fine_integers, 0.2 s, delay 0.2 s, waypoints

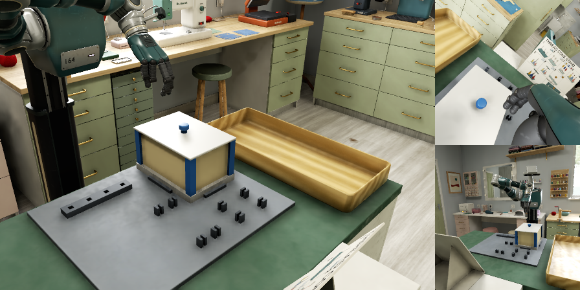R 430 31 271, 0 -1 -100, 100 -10 0, 60, tips 14 9 125, 24 84 126, 7 84 125, -10 40 66, -21 39 60. Base. Camera 1194 -665 650, -55 69 -47, 77 63 3
42968,3091,27105,23194,21010,-102,6003,1443,916,12466,2365,8425,12562,656,8415,12549,-969,4013,6621,-2129,3883,5960,0,0,0

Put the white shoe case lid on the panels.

done
